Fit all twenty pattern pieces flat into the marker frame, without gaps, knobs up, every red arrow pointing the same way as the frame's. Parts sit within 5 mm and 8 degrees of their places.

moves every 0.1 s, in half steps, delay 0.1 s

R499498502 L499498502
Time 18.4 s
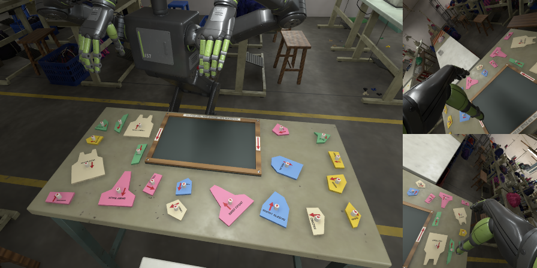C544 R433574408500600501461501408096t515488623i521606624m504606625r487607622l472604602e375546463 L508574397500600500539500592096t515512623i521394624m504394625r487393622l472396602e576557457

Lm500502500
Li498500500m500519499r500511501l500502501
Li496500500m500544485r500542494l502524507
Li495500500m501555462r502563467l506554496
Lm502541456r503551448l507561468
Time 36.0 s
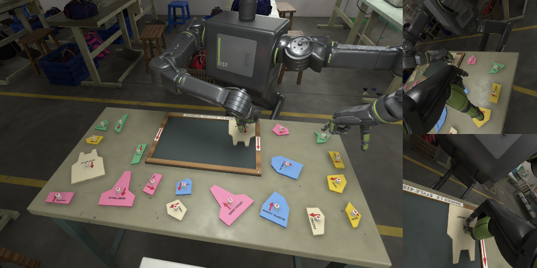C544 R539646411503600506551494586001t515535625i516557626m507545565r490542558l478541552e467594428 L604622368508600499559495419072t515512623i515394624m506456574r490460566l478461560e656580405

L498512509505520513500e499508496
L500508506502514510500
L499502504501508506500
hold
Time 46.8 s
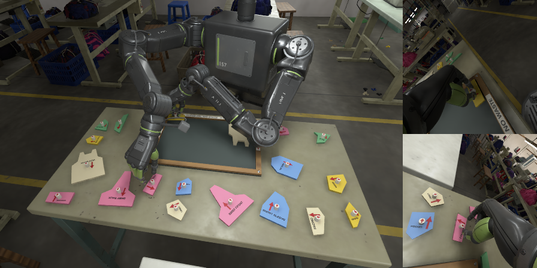C544 R460642352499600498450497413014t515526624i515568626m506543574r490540566l478539559e441578444 L471643432498600501597503477001t515465624i516442625m507455564r490458558l478459552e550632386

hold
hold
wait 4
R504510501t500505500i500494500 L500502502499500502500
R506522500 L500504502
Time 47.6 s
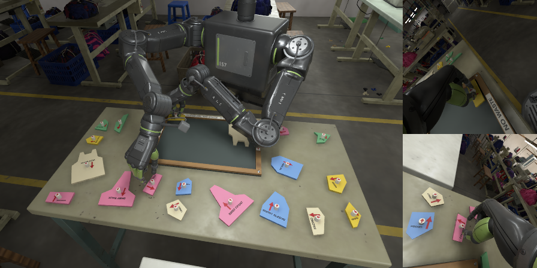C544 R460642352499600498450497413014t515526624i515568626m506543574r490540566l478539559e441578444 L472643432498600501597503477001t515465624i516442625m507455564r490458558l478459552e550632386

R506526500t500505500i500493500 L500508500499500502500
R504522501t500504500i501493500 L502510500
R502514501t500504500i501493500 L503510503
R500504500t500504500i501493500 L501508506
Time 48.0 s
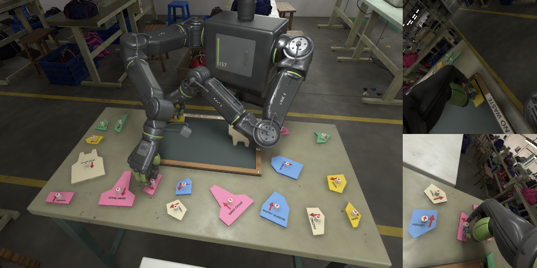C544 R460647352499600498450497413005t515532624i516560626m506544574r490540566l478539559e441580443 L471645432496600500597504477001t515465624i516442625m507455564r490458558l478459552e551633386

Rt500501500 L499506504
Rt501505498i501494497m500500499r500500499
Rt501508497i501492496m500500497r500500497l501500497 L500504502
Rt501509497i501493497
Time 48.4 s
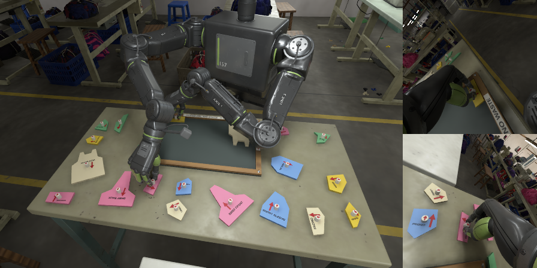C544 R460648352499600498450497413002t515533625i516556626m506544574r490540566l478539559e442581443 L471646432496600500597504477001t515464624i516442625m507455564r490458558l478459552e552633386

R500498502t500510498i501491498m500500497r500500497
Rt500509498m500500497r500500497l500500498
Rm500500497l500500498
Rt501508498m500500497r500500497l500501498
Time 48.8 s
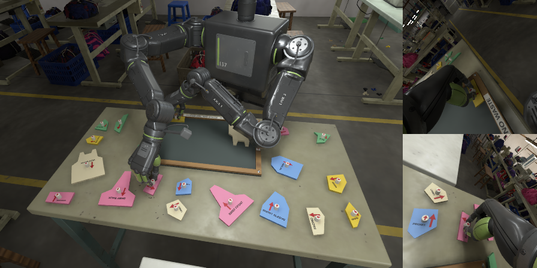C544 R460648352499600498450497413001t515534624i516556626m506544570r490540562l479539556e442581443 L471646432496600500597504477001t515464624i516442625m507455564r490458558l478459552e552633386

hold
Rm500500497r500501498l500501498
hold
hold
Rm500501498r500501499 L502494500
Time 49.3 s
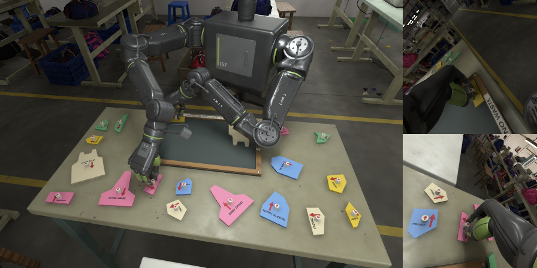C544 R460648352499600498450497413001t515534625i516556626m506544566r490541559l478541553e442581443 L471646432496600500597504477001t515464624i516442625m507455564r490458558l478459552e552633386

L502484500
L502478500
Rr500501499 L502480500
L502488500
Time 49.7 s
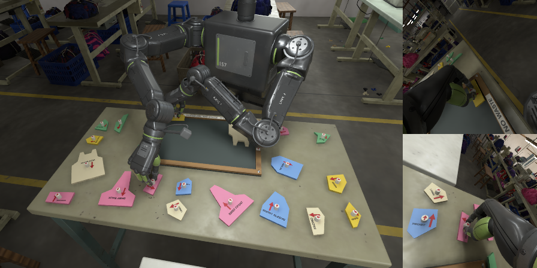C544 R460648352499600498450497413001t515534625i516556626m506545564r490541558l478541553e441581443 L471643432496600500597504477001t515464624i516442625m507455564r490458558l478459552e551632386

hold
hold
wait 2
L500502500
L500508500
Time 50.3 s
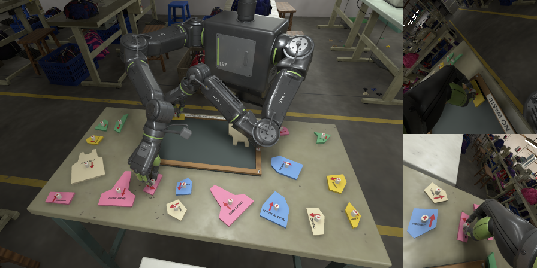C544 R460648352499600498450497413001t515534625i516556626m506545564r490542558l478541553e441581443 L471642432496600500597504477001t515464624i516442625m507455564r490458558l478459552e550631386

L502512501
L502512501
L501510504
L499510504
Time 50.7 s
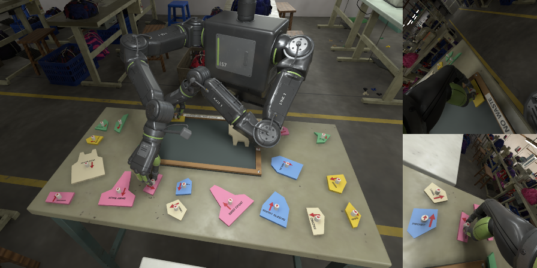C544 R460648352499600498450497413001t515534625i516556626m506545564r490542558l478541553e441581443 L471645432496600500597504477001t515464624i516442625m507455564r490458558l478459552e551633386

L499506504
hold
L500502502
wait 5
L502492501
L502482500
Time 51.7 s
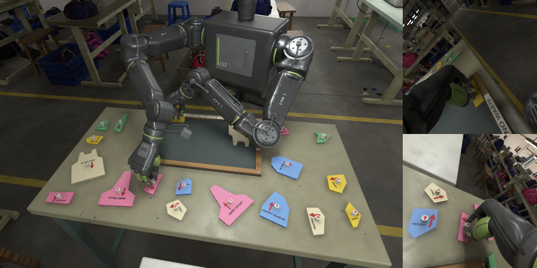C544 R460648352499600498450497413001t515534625i516556626m506545564r490542558l478541553e441581443 L471646432496600500597504477001t515465624i516442625m507455564r490458558l478459552e551633386

L501478498
L502480500
L502486501
hold
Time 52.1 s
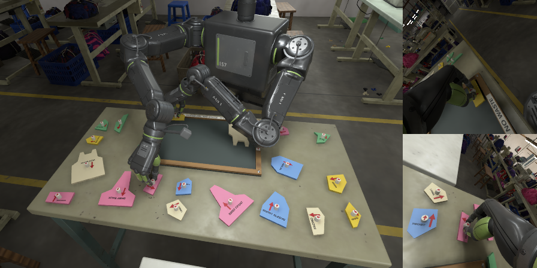C544 R460648352499600498450497413001t515534625i516556626m506545564r490542558l478541553e441581443 L471642432496600500597504477001t515465624i516442625m507455564r490458558l478459552e550632386

hold
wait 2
L502502501
L502508501
L502512501498500499500
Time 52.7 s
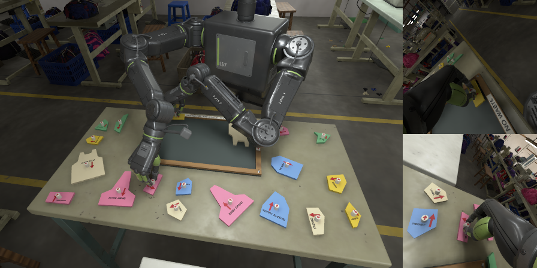C544 R460648352499600498450497413001t515534625i516556626m506545564r490542558l478541553e441581443 L471642432496600500597504477001t515465624i516442625m507455564r490458558l478459552e550631386

L502512501
L500510502500500500500
L499508504
L501506504
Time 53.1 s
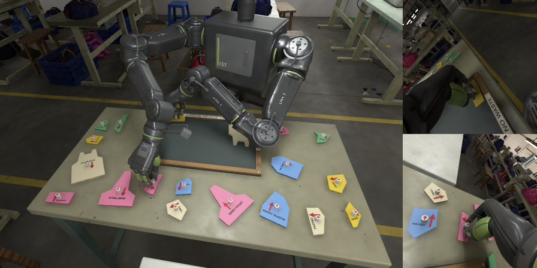C544 R460648352499600498450497413001t515534625i516556626m506545564r490542558l478541553e441581443 L471645432496600499597503477001t515465624i516442625m507455564r490458558l478459552e551633386

L501502504
L500500502
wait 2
Lt501497499i501503499
Lt500501500i500501500
L500500500500500498500t500502500i500498500
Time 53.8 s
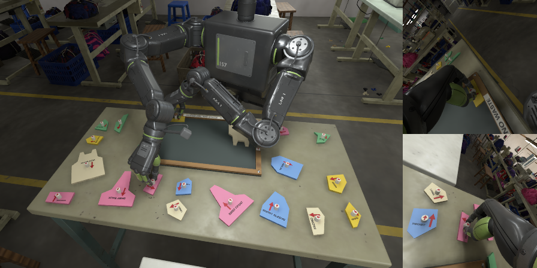C544 R460648352499600498450497413001t515534625i516556626m506545564r490542558l478541553e441581443 L471646433496600500597503477002t516465624i516442625m507455564r490458558l478459552e551633386

L502496501t500504500i499496500
L502482500t500507500i499491500m500500502r500500502l500500502
L505466495500496500500m500501505r500501504
L521466476500482500500m500500504l501503503
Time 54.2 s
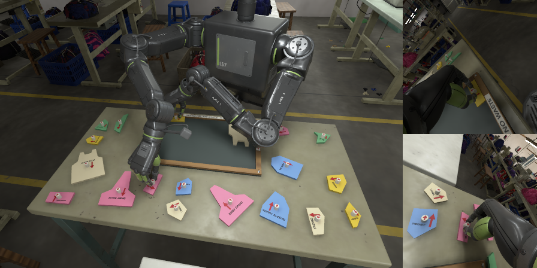C544 R460648352499600498450497413001t515534625i516556626m506545564r490542558l478541553e441581443 L471644432497600499597502477010t515471624i515436625m507455565r490459559l478459553e550632386

L541474451498468500500m500501506l501502503
L560484425500454500500m500501505r500500502l500500503e559482456
L572492408500442500500r500500502l500500503e577482452
L578496400500436498500r500500502l500500502
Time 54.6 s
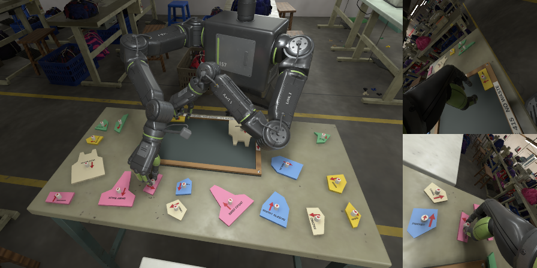C544 R460648352499600498450497413002t515534625i516556626m506545564r490542558l478541553e441581443 L481639419497600499600503505014t515473624i515432625m507457572r490459562l478460557e557629381

R502496501 L578498400500436498500m499500502r500500502
R503480503 L578500400498436499500r500500502l501500501
R502460510500504500500 L580500400498436499500r500500502e580494482
R506444532500516500500 L580498400500436498500e584470475
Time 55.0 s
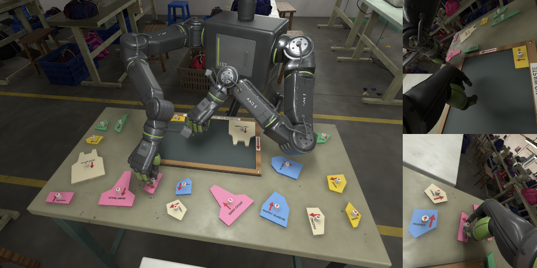C544 R461646352499600498450497413002t515534625i516556626m506545564r490542558l478541553e441580443 L498639397498600498586503551014t515473624i515432625m506457574r490460565l479461559e574629375

R511444561500532500500 L578496400500436500500e585450471
R516462591500546500500 L578496400498436499500e583448475
R520482613500558498500 L578498400498436499500e575454486
R520494621500562498500 L576496401500436500500e565466496
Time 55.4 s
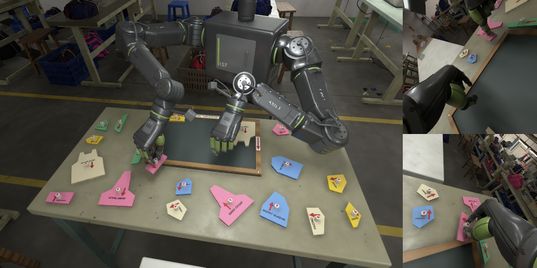C544 R463636367498600498429497430002t515534625i516556626m506545564r490542558l478541553e439572448 L515639375499600498552503585014t515473624i515432625m506457574r490460566l479461559e593620370

R520500623502562500500 L576498401500436500500e559460498
R520500623502564500500 L576498401500438498500e551466500
R521500625502564500500e505478503 L578498400498436499500e540480504
R521500625502564500500e519446503 L576502401498436500500e531490507
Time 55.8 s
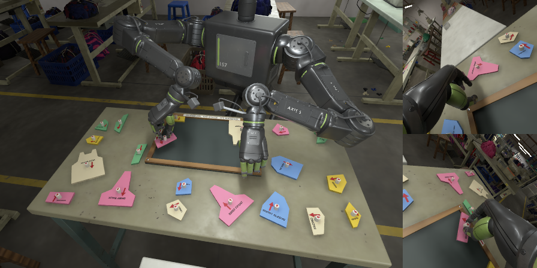C544 R467636394498600498405497470002t515534625i516556626m506545564r490542558l478541553e437568451 L532639352500600498507502600014t515473624i515432625m506457574r490460566l479461559e607612369

R520500621504562499500e530428503 L573508406498438500500e522494505
R519508609503556497500e521456503 L568510415500446498500
R513518587501544498500e508494498 L554510433500458498500
R506526558502530500500 L533506457498472499500
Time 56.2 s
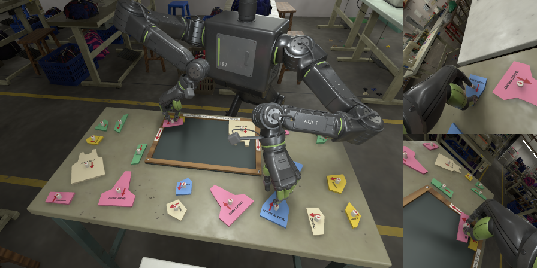C544 R471638418497600499401498512002t515534625i516556626m506545564r490542558l478541553e441557452 L548641333501600499464502593014t515473624i515432625m506457574r490460566l479461559e612610370

R503526530502516500500 L514502480498484499500
R503518514 L505500495
R501508506502502500500
hold
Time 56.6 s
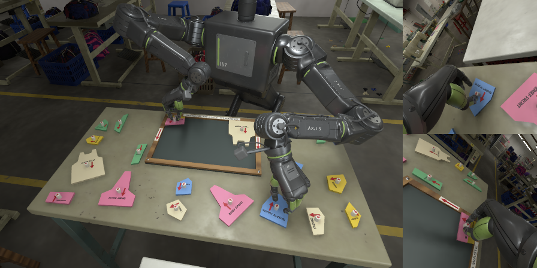C544 R471642423497600500402497522002t515534625i516556626m506545564r490542558l478541553e441560451 L551643328502600498454502589014t515473624i515432625m506457574r490460566l479461559e612611370

hold
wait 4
L499496502
L497496503
L497496503
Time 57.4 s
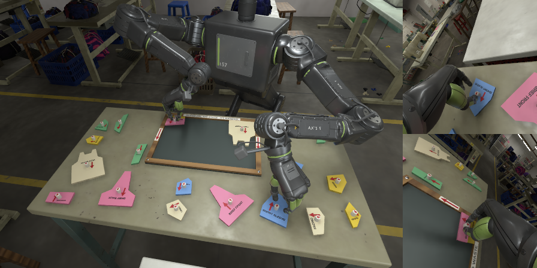C544 R471642423497600501403497522002t515534625i516556626m506545564r490542558l478541553e441560451 L551642328502600498455503589014t515473624i515432625m506457574r490460566l479461559e612611370

hold
hold
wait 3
R498500507501500504500 L498508507t500496500i500505500
R498502509501500506500 L496520509
